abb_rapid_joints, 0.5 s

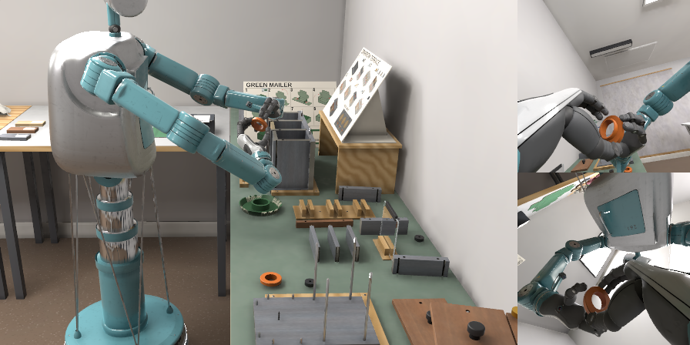R joints 69 28 -106 47 -148 -104 145, 499 -109 279, 40 80 44, -91 28 31, 48, tips 15 15 124, 24 78 125, 7 77 125. L joints 63 3 -51 41 143 -72 -69, 507 -88 289, -40 -82 -42, -29 54 -79, 56, tips 15 -11 124, 24 -82 126, 7 -82 125. Torso joints 381. Base. Camera 420 -1833 788, 4 93 -36, 100 -4 2
T_ROB_R: MoveAbsJ [69.1,28.1,-106.4,46.9,-147.6,-104.3,145.1], vmax, fine, tool0;
T_ROB_R: g_MoveTo 47.6;
T_ROB_R: Set_thumb [15.3,15.1,124.1];
T_ROB_R: Set_index [24.1,77.8,125.2];
T_ROB_R: Set_middle [6.6,77.4,125.0];
T_ROB_L: MoveAbsJ [62.8,3.5,-51.0,41.1,142.8,-71.5,-69.2], vmax, fine, tool0;
T_ROB_L: g_MoveTo 55.8;
T_ROB_L: Set_thumb [15.0,-11.2,124.3];
T_ROB_L: Set_index [23.8,-81.8,125.5];
T_ROB_L: Set_middle [6.6,-82.3,125.0];
Set_torso [381.4];
Set_base [0.0,0.0,0.0];

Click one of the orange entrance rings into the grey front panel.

T_ROB_R: MoveAbsJ [71.5,27.6,-112.5,47.2,-143.1,-105.4,143.2], vmax, fine, tool0;
T_ROB_R: g_MoveTo 32.9;
T_ROB_R: Set_thumb [17.1,43.3,117.3];
T_ROB_R: Set_index [22.3,62.3,122.4];
T_ROB_R: Set_middle [6.3,62.5,121.0];
T_ROB_L: MoveAbsJ [62.8,3.7,-51.0,41.4,142.8,-71.5,-69.0], vmax, fine, tool0;
T_ROB_L: g_MoveTo 56.6;
T_ROB_L: Set_thumb [15.4,-10.5,124.3];
T_ROB_L: Set_index [23.7,-82.0,125.5];
T_ROB_L: Set_middle [6.6,-83.3,124.9];
